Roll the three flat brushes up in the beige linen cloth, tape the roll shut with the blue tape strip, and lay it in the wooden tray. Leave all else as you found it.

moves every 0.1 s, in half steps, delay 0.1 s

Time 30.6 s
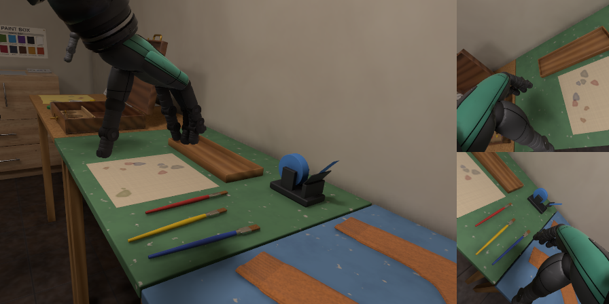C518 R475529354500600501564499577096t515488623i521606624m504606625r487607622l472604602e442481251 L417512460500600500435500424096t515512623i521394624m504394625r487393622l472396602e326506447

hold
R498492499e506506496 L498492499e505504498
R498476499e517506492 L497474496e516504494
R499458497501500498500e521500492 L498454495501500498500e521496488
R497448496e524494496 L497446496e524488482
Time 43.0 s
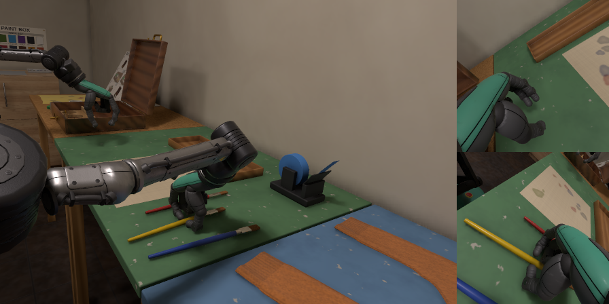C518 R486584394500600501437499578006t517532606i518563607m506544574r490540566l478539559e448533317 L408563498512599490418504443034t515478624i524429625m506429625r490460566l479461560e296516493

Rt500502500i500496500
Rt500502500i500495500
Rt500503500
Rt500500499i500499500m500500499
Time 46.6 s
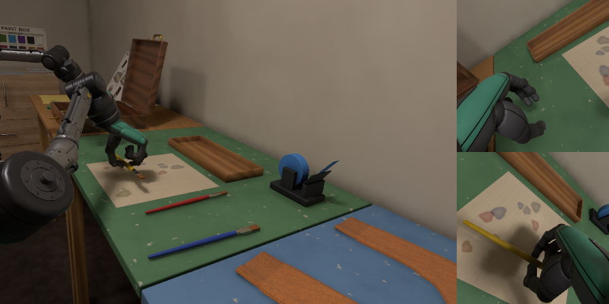C518 R443575440493600495582509556002t517535606i519558608m506545564r490543557l478541552e437550347 L408563497512599490418504443034t515478624i524429625m506429625r490460566l479461560e296515493

R506534501500502500500e501502494
R504534500
R500526500
R500512500
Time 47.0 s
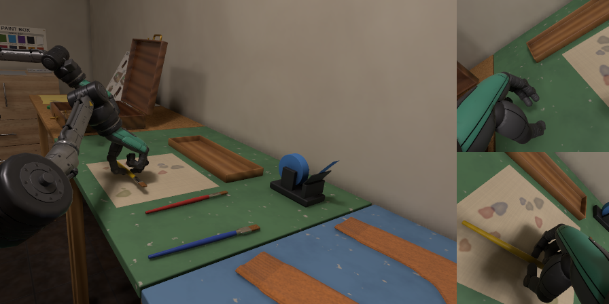C518 R444581440493600495583509556002t517535606i519558608m506545564r490543557l478541552e437551345 L408563497512599490418504443034t515478624i524429625m506429625r490460566l479461560e296516493

hold
hold
hold
Rt500502500i500498499
Rt501500500i500499500
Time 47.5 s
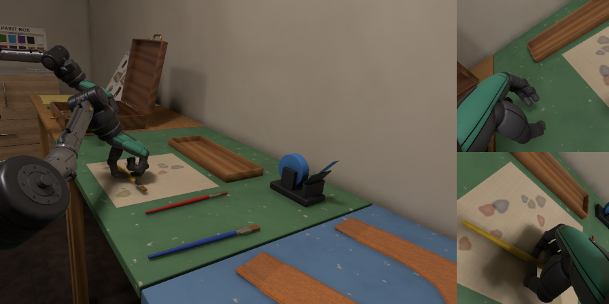C518 R444583440493600495583509556002t517535606i519558608m506545564r490543557l478541552e436551345 L408563497512599490418504443034t515478624i524429625m506429625r490460566l479461560e296516493

Rt500499500i500501500
Rt500498500i500502500
R500498500t500497501i500503500
Rt500497500i500503500
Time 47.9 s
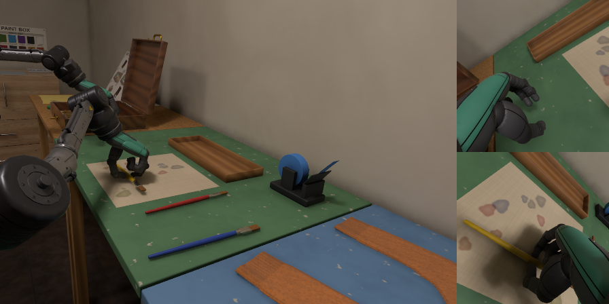C518 R444583440493600495583509556004t518533606i518559608m506545564r490543557l478541552e436551345 L408563497512599490418504443034t515478624i524429625m506429625r490460566l479461560e296516493

Rt500495501i499506500m500499504r500500502l500499502
Rt500496500m500500506r500497504l500500503
Ri499504500m500500506r500497504l501498505
Rt500499499m500500505r500500502l500500503
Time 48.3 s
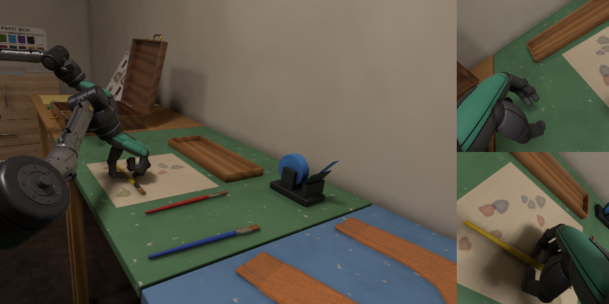C518 R444582440493600495583509556012t518528607i518565608m506544568r490542559l478541554e436551345 L408563497512599490418504443034t515478624i524429625m506429625r490460566l479461560e296516493

Rm500499504r500500502l500500502
R500498500r500499503l500500502
R500496500
R500494500r500500502
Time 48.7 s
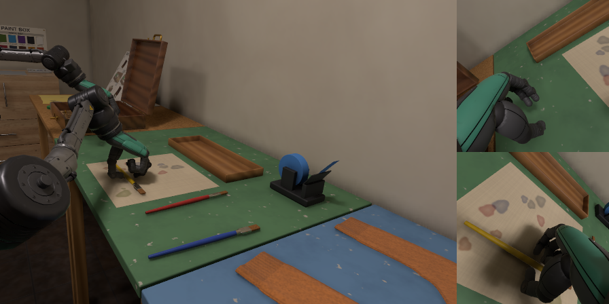C518 R444582440493600495583509556013t518527606i517567608m506543574r490540563l478540557e436551345 L408563497512599490418504443034t515478624i524429625m506429625r490460566l479461560e296516493

R502476496500498500500r500500502l501500501
R509448491500492500500r500501502
R526440473500478500500l500499501
R549452448502460501500l500499501
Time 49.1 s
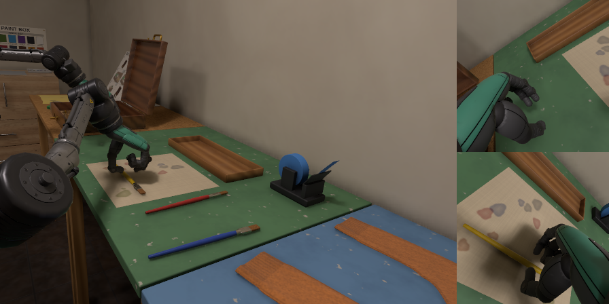C518 R445577439493600495581508558013t518527606i517567608m506543574r490540566l479540559e438550345 L408563497512599490418504443034t515478624i524429625m506429625r490460566l479461560e296516493

R566472429502448501500
R571486423502444501500
R571496423504444502500
R571498423504444502500
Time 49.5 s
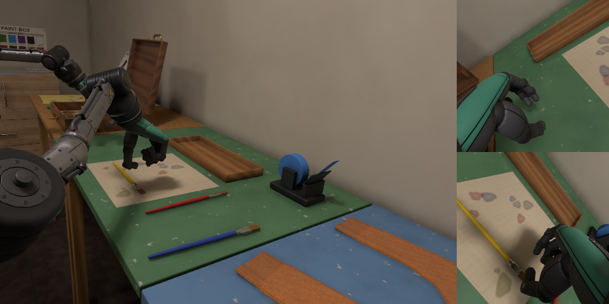C518 R458569426495600494556507583013t518527606i517567608m506543574r490540566l479539560e444542326 L408563497512599490418504443034t515478624i524429625m506429625r490460566l479461560e296515493

R571500423504444502500
R573500424504444500500
R574500422504444500500
R571500423504444502500
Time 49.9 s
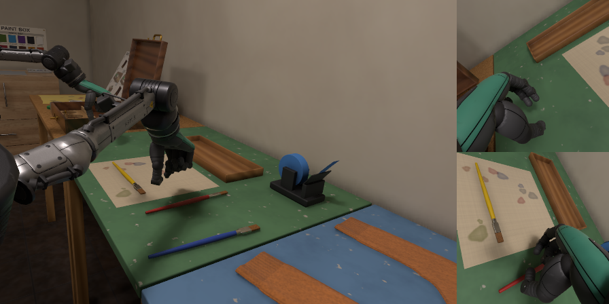C518 R474569409498600496517504598013t518527606i517567608m506543574r490540566l479539560e445531308 L408563497512599490418504443034t515478624i524429625m506429625r490460566l479461560e296515493

R571500423502444501500
R571500423503444499500
R571500425503442499500
R571500425503442499500
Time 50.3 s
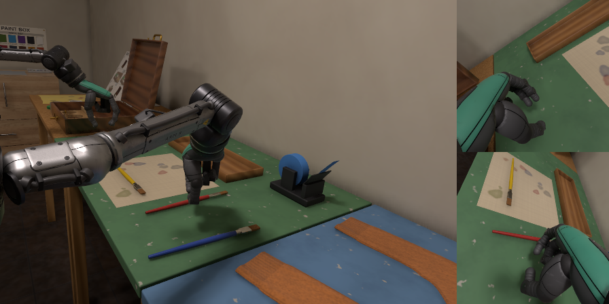C518 R490569392499600498476501597013t518527606i517567608m506543574r490540566l479539560e447527306 L408563497512599490418504443034t515478624i524429625m506429625r490460566l479461560e296515493

R556498442502456501500
R526500473500478500500
hold
hold
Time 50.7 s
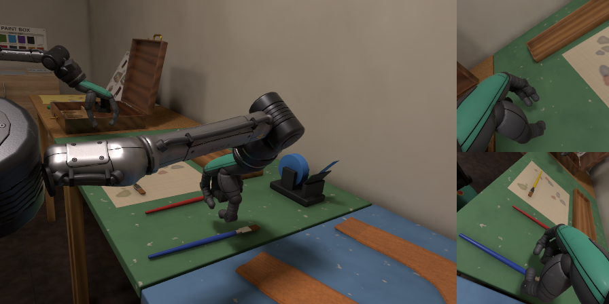C518 R501569380499600501447499585013t518527606i517567608m506543574r490540566l479539560e451526313 L408563497512599490418504443034t515478624i524429625m506429625r490460566l479461560e296516493

hold
hold
R496530500
R492558498
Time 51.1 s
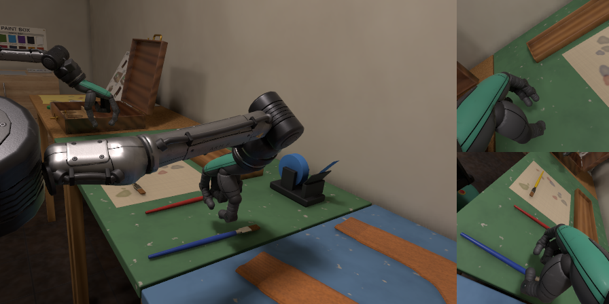C518 R501569380500600500447500585013t518527606i517567608m506543574r490540566l479539560e451526313 L408563497512599490418504443034t515478624i524429625m506429625r490460566l479461560e296516493

R495558497
R498542499
R498532499
R498528499
